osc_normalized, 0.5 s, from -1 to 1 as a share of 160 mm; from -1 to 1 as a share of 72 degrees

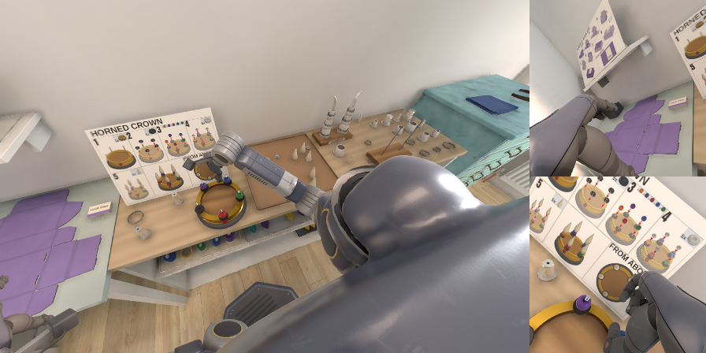R 542 -144 113, 1 11 -99, 100 -5 0, 21, tips 16 22 107, 17 72 108, 7 43 74, -10 40 65, -22 40 58. L 400 330 201, 54 17 -83, -79 -24 -56, 96, tips 15 12 123, 21 -106 124, 4 -106 125, -13 -107 122, -28 -104 102. Base. Head -37 52. Camera 94 -45 634, 50 -37 -78, -60 -80 0

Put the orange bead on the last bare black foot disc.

[-0.108, -0.681, -0.179, -0.002, 0.000, 0.007, 0.56, 0.000, 0.000, 0.000, 0.000, 0.000, 0.000, 0.000, 0.000, 0.000, 0.000, 0.000, 0.000, 0.002, -0.006, 0.010, -0.001, -0.003, 0.001, 0.000, 0.000, 0.000, -1.00, 0.000, 0.000, 0.000, 0.000, 0.000, 0.000, 0.000, 0.000, 0.000, 0.000, 0.000, 0.000, 0.000, 0.000, 0.000, 0.000, 0.000, 0.000, 0.000, 0.000]
